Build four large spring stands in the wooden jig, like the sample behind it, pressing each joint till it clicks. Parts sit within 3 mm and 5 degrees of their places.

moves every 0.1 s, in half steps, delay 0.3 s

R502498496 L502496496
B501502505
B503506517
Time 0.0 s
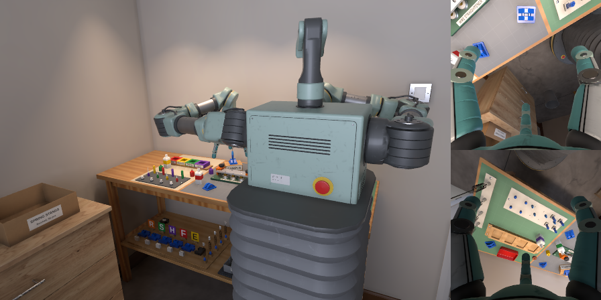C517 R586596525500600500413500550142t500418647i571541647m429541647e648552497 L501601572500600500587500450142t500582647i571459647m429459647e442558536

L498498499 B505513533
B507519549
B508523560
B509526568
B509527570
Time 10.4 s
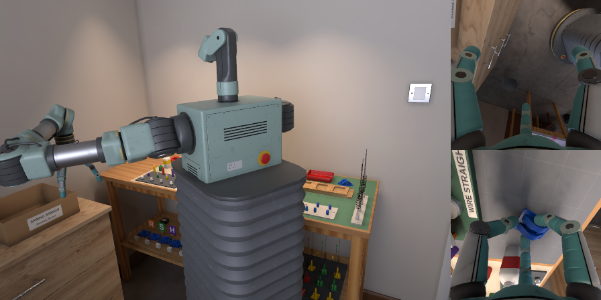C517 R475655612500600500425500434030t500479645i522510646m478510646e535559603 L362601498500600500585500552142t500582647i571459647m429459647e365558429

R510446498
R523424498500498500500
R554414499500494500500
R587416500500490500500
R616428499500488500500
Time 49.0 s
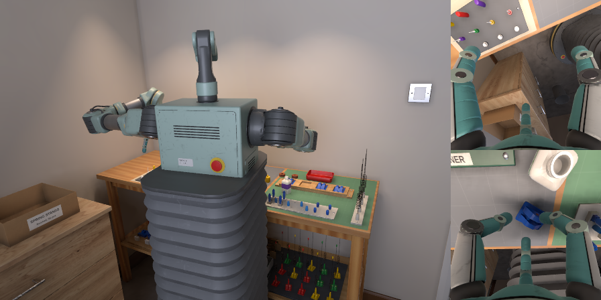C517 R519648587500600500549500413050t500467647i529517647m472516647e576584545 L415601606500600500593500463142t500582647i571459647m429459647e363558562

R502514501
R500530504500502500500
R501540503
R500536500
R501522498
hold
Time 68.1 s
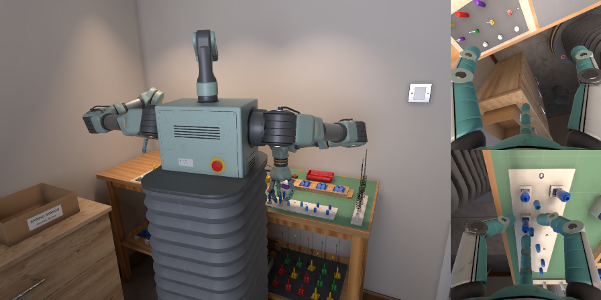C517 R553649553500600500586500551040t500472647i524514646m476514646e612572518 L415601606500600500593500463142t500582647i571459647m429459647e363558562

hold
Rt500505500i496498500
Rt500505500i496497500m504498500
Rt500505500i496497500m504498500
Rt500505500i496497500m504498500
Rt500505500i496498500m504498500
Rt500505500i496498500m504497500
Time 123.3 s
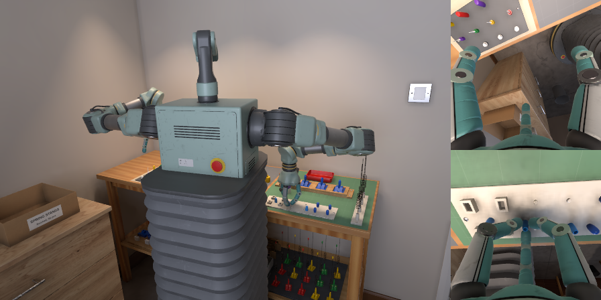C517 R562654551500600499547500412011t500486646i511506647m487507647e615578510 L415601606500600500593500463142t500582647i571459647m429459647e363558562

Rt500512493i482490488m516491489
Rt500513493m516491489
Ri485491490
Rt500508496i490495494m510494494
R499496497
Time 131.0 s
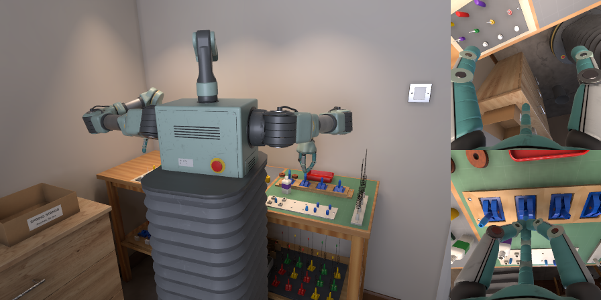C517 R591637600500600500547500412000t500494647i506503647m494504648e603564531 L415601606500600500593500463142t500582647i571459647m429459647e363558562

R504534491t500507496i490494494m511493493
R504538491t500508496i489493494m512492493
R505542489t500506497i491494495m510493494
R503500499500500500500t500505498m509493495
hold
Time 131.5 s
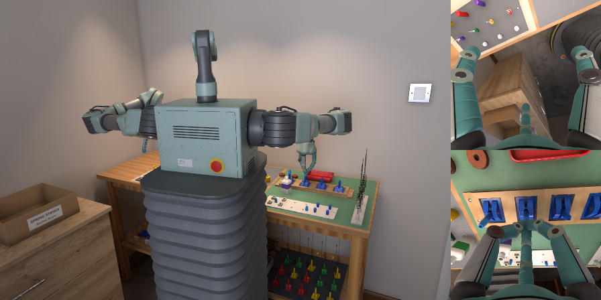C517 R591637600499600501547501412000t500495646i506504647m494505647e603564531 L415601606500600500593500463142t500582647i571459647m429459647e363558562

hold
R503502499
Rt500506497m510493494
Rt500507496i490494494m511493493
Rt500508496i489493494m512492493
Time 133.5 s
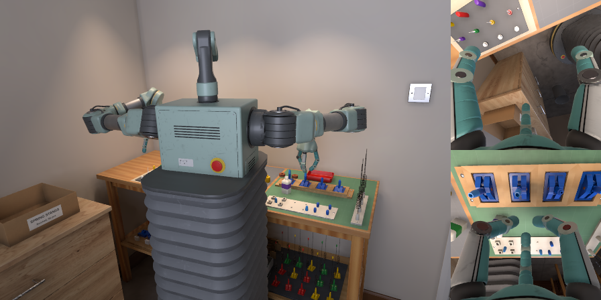C517 R589631586500600501551501414026t500479646i518510646m481511647e612559521 L415601606500600500593500463142t500582647i571459647m429459647e363558562

R470538361500490500500
R471542363500490500500
R471544368500490500500
R476550388499490502500
R481554420
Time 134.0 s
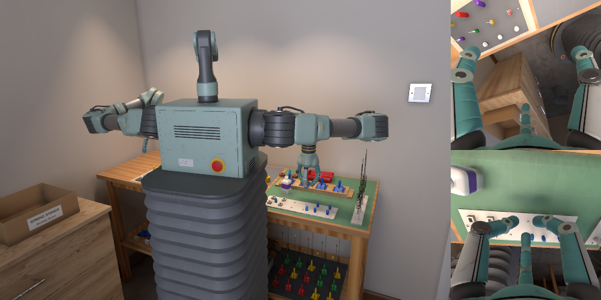C517 R583638560500600501557501418026t500479646i518510646m481511647e622563503 L415601606500600500593500463142t500582647i571459647m429459647e363558562

R489544455
R495528478
hold
R500502496
hold
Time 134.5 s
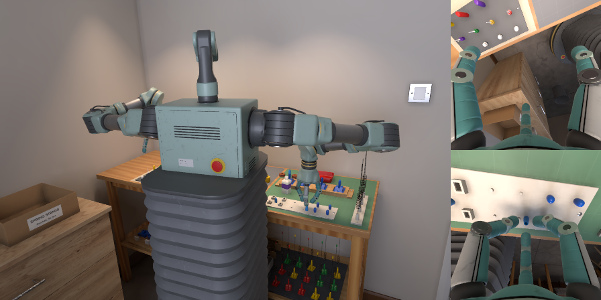C517 R579649540499600501562502421026t500479646i518510646m481511647e625568490 L415601606500600500593500463142t500582647i571459647m429459647e363558562

hold
R499508497498498499500
R500518496499498497500
R500524496
R499522497
hold
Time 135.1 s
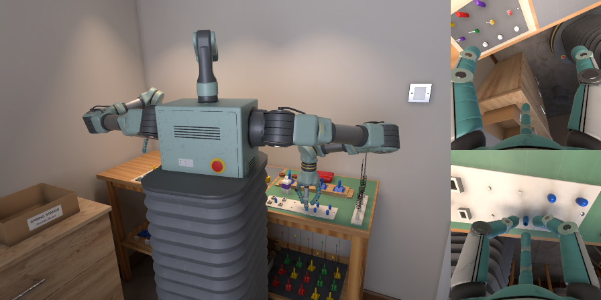C517 R578650539499600501562501421026t500479646i518510646m481511647e625569490 L415601606500600500593500463142t500582647i571459647m429459647e363558562

R499506497
R499500497500500500500
hold
hold
R501498498t500504500i496498500m505497500
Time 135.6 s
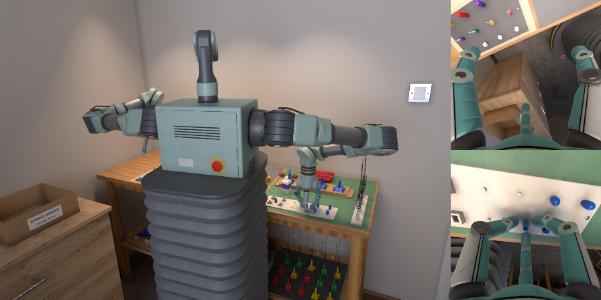C517 R578654539500600500562500422026t500479646i518510646m481511647e624572491 L415601606500600500593500463142t500582647i571459647m429459647e363558562

hold
Rt500504500i496498500
Rt500504500i496498500m505497500
Rt500504500i496498500m505497500
Rt500504500i496498500m505497500
Rt500504500i496497500
Rt500501500i498499499m503498499
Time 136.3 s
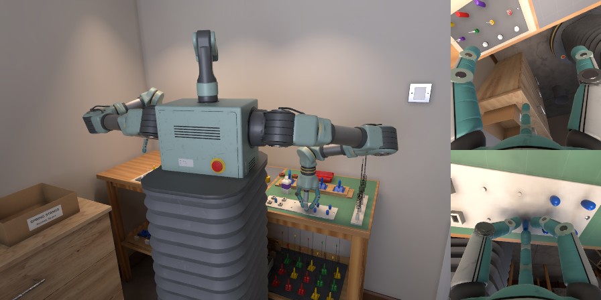C517 R578654539500600500562500422016t500483646i514508646m486508647e624572491 L415601606500600500593500463142t500582647i571459647m429459647e363558562

Rt500505497i492495496m509495495
Rt500510494i486492491m515491490
Rt500513493i484490489m517490488
Rm516491489
Ri485491490
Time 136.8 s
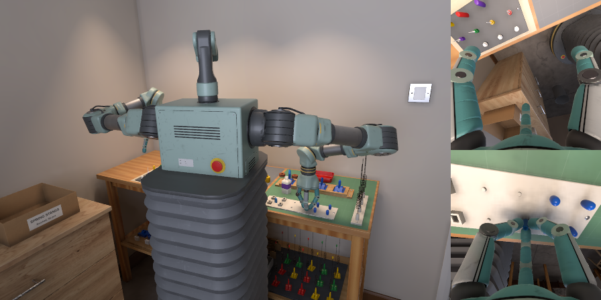C517 R578654539500600500562500422007t500487646i510506646m491505647e624572491 L415601606500600500593500463142t500582647i571459647m429459647e363558562

hold
Rm515491490
R501496498
R501488498
R501478498
R503462504
R510450516
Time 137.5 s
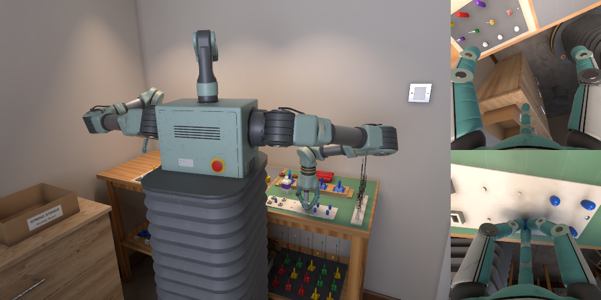C517 R578654539500600500562500422005t500488645i509505645m492504646e624572491 L415601606500600500593500463142t500582647i571459647m429459647e363558562

R525442541
R542444569
R557450594
R566456607
R567460613
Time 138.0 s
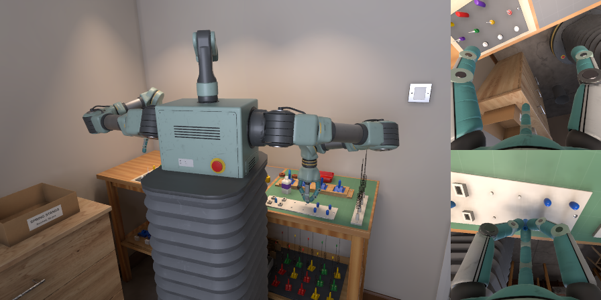C517 R580647542500600500562500422005t500488645i509505645m492504646e625568491 L415601606500600500593500463142t500582647i571459647m429459647e363558562

R569462614
R569464614
R569466614
R567470613
R566476607
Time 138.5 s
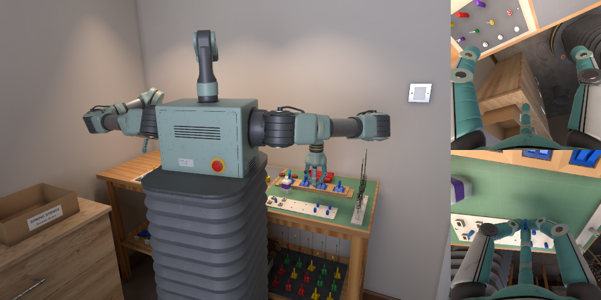C517 R594638565500600500562500422005t500488645i509505645m492504646e623562501 L415601607500600500593500463142t500582647i571459647m429459647e363558562

R556490592
R540510564
R525520536
hold
hold
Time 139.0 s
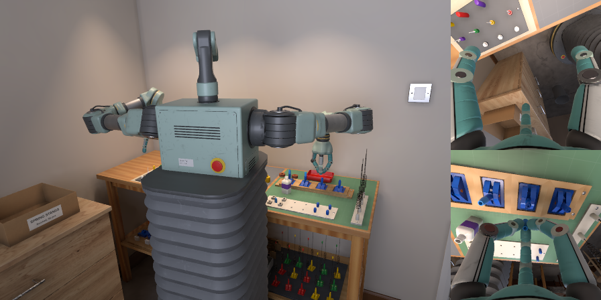C517 R607634587500600500562500422005t500488645i509505645m492504646e615560517 L415601607500600500593500463142t500582647i571459647m429459647e363558562

hold
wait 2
R500500496
R500504496
R501508494
R501510494
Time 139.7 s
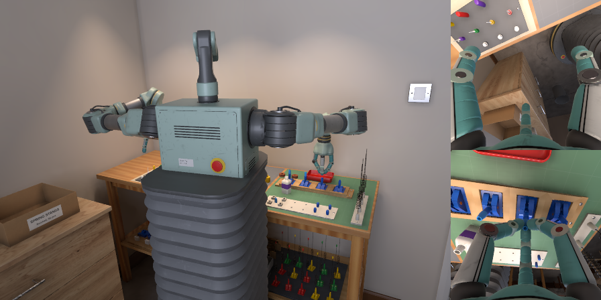C517 R609636590500600500562500422005t500488645i509505645m492504646e612561521 L415601606500600500593500463142t500582647i571459647m429459647e363558562

R501512494
R501512494
R500512496
R502510496t500513493m514491490
R501508498
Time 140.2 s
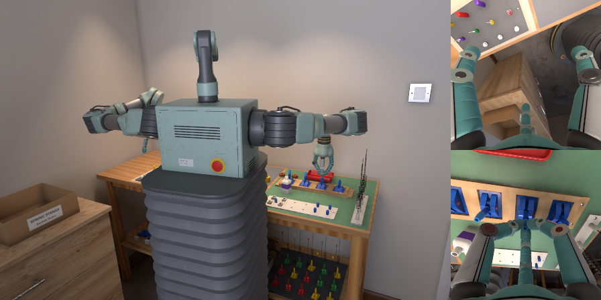C517 R609638590500600500562500422005t500488645i509505645m492504646e612562521 L415601606500600500593500463142t500582647i571459647m429459647e363558562

R502508496
R500512496
R503516495
R501498498
hold
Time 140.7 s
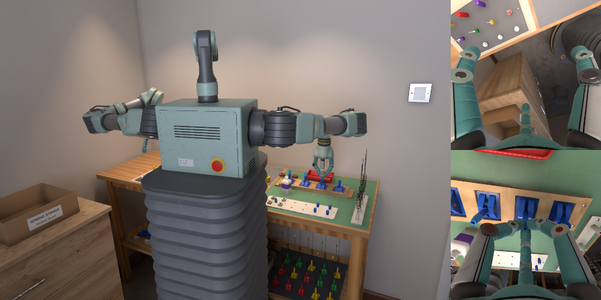C517 R609640590500600500562500422004t500488645i509505645m492504646e612564521 L415601606500600500593500463142t500582647i571459647m429459647e363558562

hold
hold
hold
R500500496
Rt500512494i487491491m513491492
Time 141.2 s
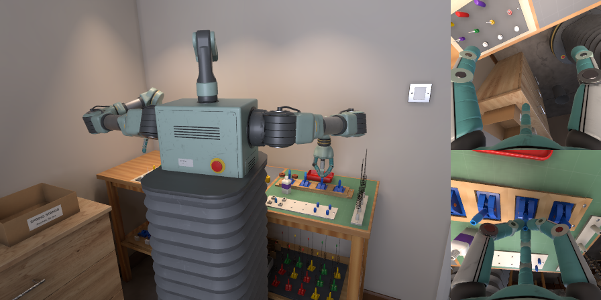C517 R609640590500600500562500422004t500488645i509505645m492504645e612564521 L415601606500600500593500463142t500582647i571459647m429459647e363558562

Rt500506497i493495496m507496496
R500498496t500499500i500500501m500501500
R500496496t500498500i501501500m499501500
Rt500497500i502501500m498501500
R499490497t500497499i503502499m497502499
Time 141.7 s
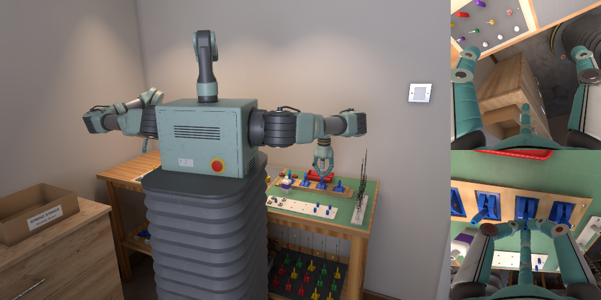C517 R609640590500600500562500422005t500488645i509505645m492504646e612564521 L415601606500600500593500463142t500582647i571459647m429459647e363558562

R501482498t500497500m497502500
R501472498i503502500m495503500
R500466500t500498501i503502501
R500470500m496502501
Rt500498501i502501501
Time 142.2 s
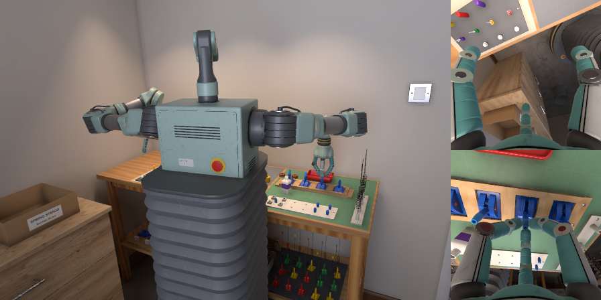C517 R609639590500600500562500422013t500484645i512507645m489506645e612563521 L415601606500600500593500463142t500582647i571459647m429459647e363558562

hold
hold
Rt500500501m501500500
Rt500505500i496498500m504498500
R499496497497500501500
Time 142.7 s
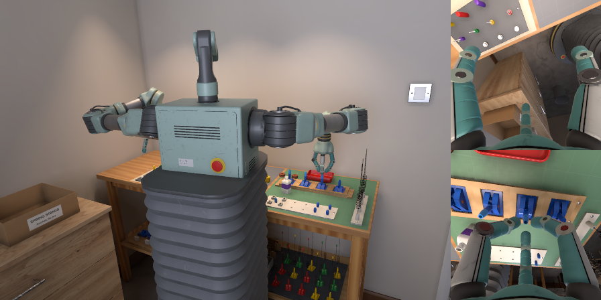C517 R609635590500600500562500422020t500482646i515509646m484509646e612560521 L415601606500600500593500463142t500582647i571459647m429459647e363558562

Rt500506500i496497500m504498500
Rt500505500i496497500m504497500
R500498496500500500500t500505500i496497500m504498500
Rt500505500i496498500m504497500
R502500496t500505500i495498500m505497500
R501504498t500505500i495498500m505497500
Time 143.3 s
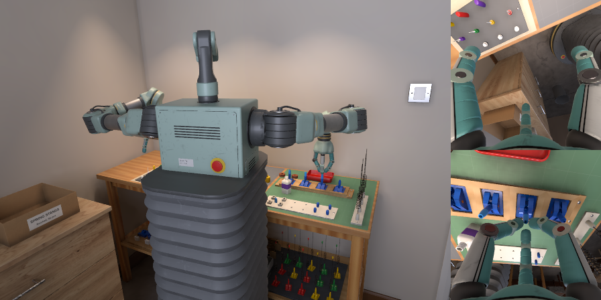C517 R609635590500600499562499422010t500488647i511506647m488507647e612560521 L415601606500600500593500463142t500582647i571459647m429459647e363558562

R501510498t500502500i497498500m503498500
R499512497t500505498i494496497m506497497
R499510497t500506497i494496496m507496496
R500508496
R502510496t500509496i490494494m511494494
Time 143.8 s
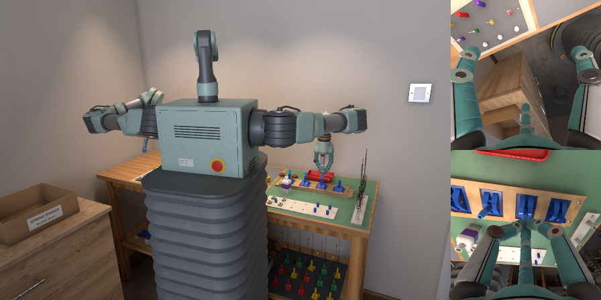C517 R609635590500600499562499422000t500493648i507505648m493504648e612561521 L415601606500600500593500463142t500582647i571459647m429459647e363558562

R503514495t500525484i471483475m529483475
R503518495t500537469i459476451m541476451
R503522493t500540462i456474441m544474440
R503526493i457474443m543474442
R502530492
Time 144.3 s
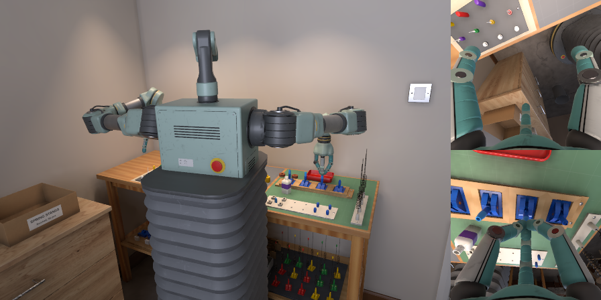C517 R609637590500600500562500422000t500495647i506504647m494504647e612562521 L415601606500600500593500463142t500582647i571459647m429459647e363558562

R503534490t500538464
R503540490
R504544491
R503502499500500500500
R501500498497500501500
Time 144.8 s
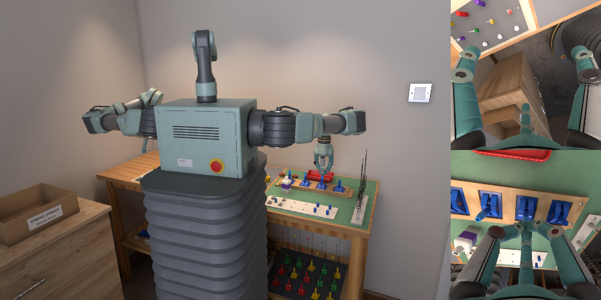C517 R609637590500600501562500422000t500496646i505505646m495504646e612562521 L415601606500600500593500463142t500582647i571459647m429459647e363558562

hold
hold
R500502496
hold
R500502496
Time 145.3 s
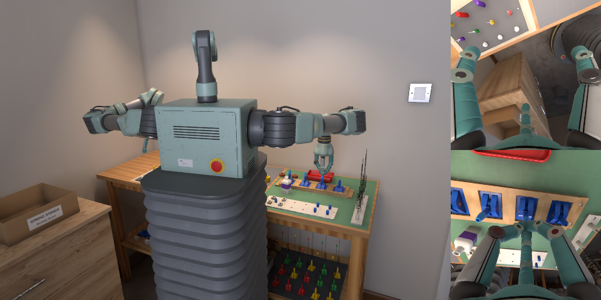C517 R609637590500600500562500422000t500496646i505505646m495504646e612562521 L416601607500600500593500463142t500582647i571459647m429459647e363558563

R500500496t500531473i463477457m537477457
Rt500509490i484489484m516489484
R500498496t500487500i508503499m492503499
R500496496t500484501i513506501m487507501
R500482496
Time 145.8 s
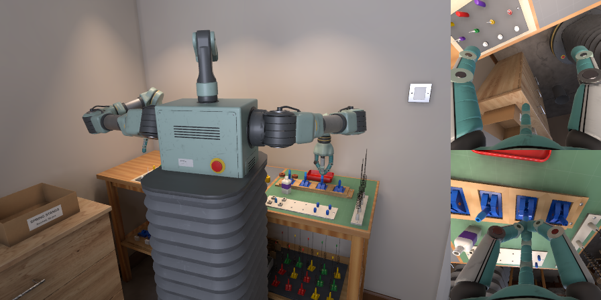C517 R609637590500600500562500422000t500496646i505505646m495504646e612562521 L415601606500600500593500463142t500582647i571459647m429459647e363558562

R500464496500500500500
R493452488
R482448478
R457462455500504500500
R432478434500506500500
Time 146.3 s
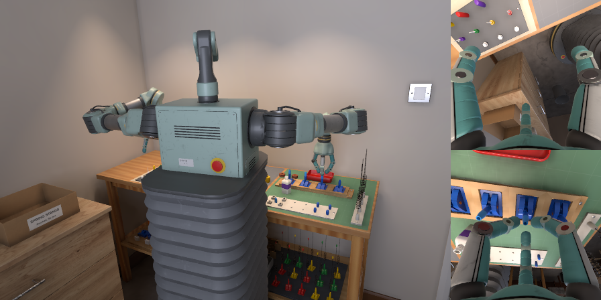C517 R609635590500600500562500422023t500480646i516509646m483510647e612561521 L415601606500600500593500463142t500582647i571459647m429459647e363558562

R409496418500508500500
R394504415500508500500
R385512417499508502500
R381516424499508502500
R375520433499508502500
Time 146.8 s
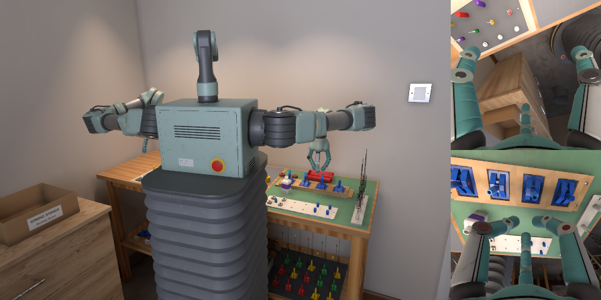C517 R600629581500600500560500420025t500479646i517510646m482510647e617557514 L415601606500600500593500463142t500582647i571459647m429459647e363558562

R373522441499508502500
R370524448500508500500
R371528455500508500500
R378538463500508500500
R391552474499508502500
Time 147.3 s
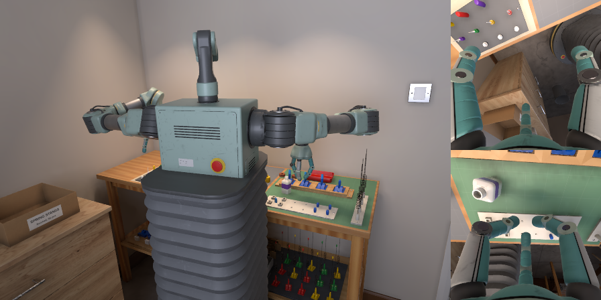C517 R575633567500600500556500417025t500479646i517510646m482511647e618560512 L415601606500600500593500463142t500582647i571459647m429459647e363558562

R419566483
R452572490
R480556495
R495532497
R499512497
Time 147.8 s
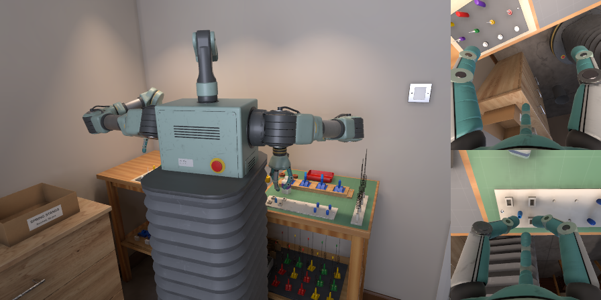C517 R552642560500600499551499414025t500479646i517510646m482511647e609570523 L415601606500600500593500463142t500582647i571459647m429459647e363558562

hold
hold
hold
R501510498
R503522499503498499500
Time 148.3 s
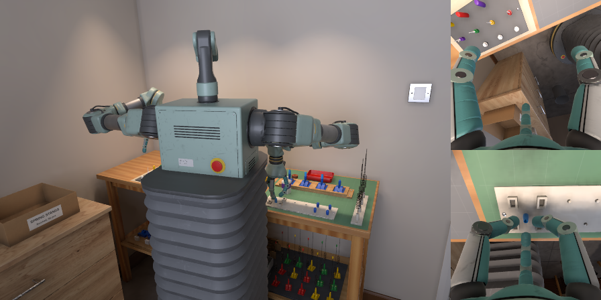C517 R549649560500600499551499414025t500479646i517510646m482511647e607575524 L415601606500600500593500463142t500582647i571459647m429459647e363558562

R503528499
R503526499
R501516498
hold
hold
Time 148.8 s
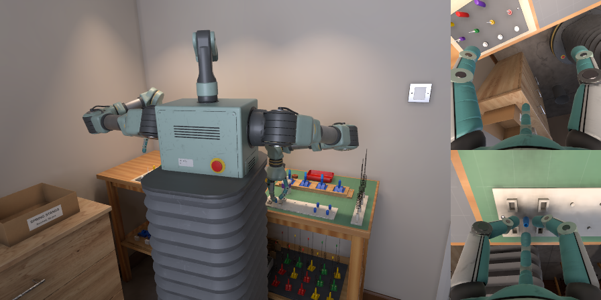C517 R549653560500600500551500414025t500479646i517510646m482511647e607577523 L415601606500600500593500463142t500582647i571459647m429459647e363558562

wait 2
Rt500504500i496498500m505497500
hold
Rt500504500i496498500
Rt500504500i496497500m505497500
Rt500504500i496497500m505497500
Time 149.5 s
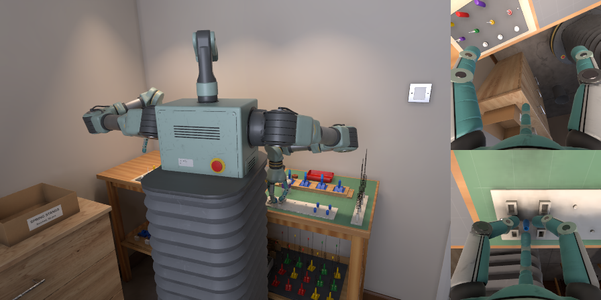C517 R549654560500600500551500414024t500480646i517510647m482510647e606578523 L415601606500600500593500463142t500582647i571459647m429459647e363558562

Rt500504500i496497500
Rt500504500i496498500
Rt500503498i495497497m506497496
Rt500508495i489494492m512493492
Rt500512493i483490488m518490488
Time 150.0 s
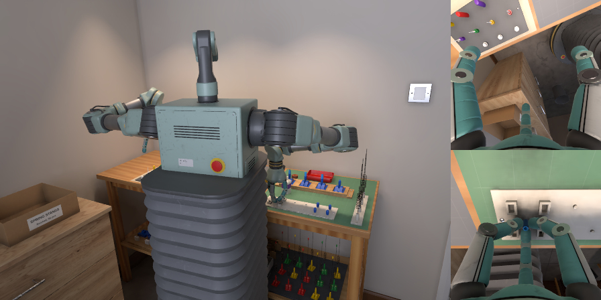C517 R549654560500600500551500414009t500487646i511506647m490506647e606578523 L415601606500600500593500463142t500582647i571459647m429459647e363558562

hold
Rt500512494i485492491m516491490
hold
hold
R502490496
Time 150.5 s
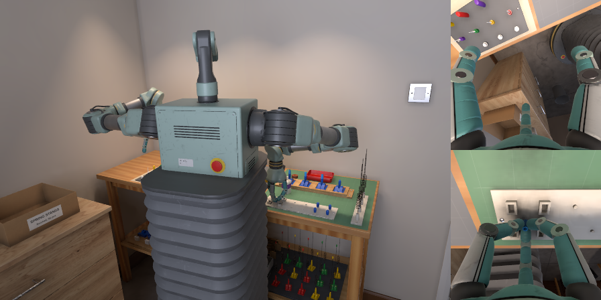C517 R549654560500600500551500414005t500488645i509505645m492505646e606578523 L415601606500600500593500463142t500582647i571459647m429459647e363558562

R502478496
R510462498
R522450495
R551446496
R584450496
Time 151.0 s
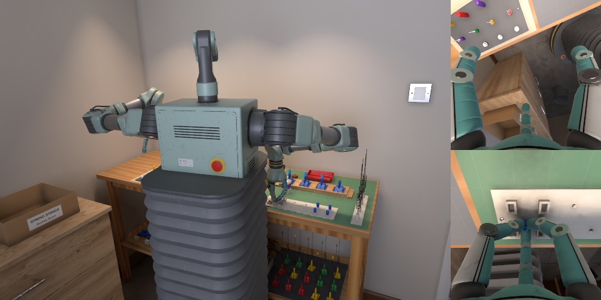C517 R549654560500600500551500414005t500489645i509505645m492505646e607578523 L415601606500600500593500463142t500582647i571459647m429459647e363558562

R613456501
R629464505500502500500
R633468511
R634470516500504500500
R634470523
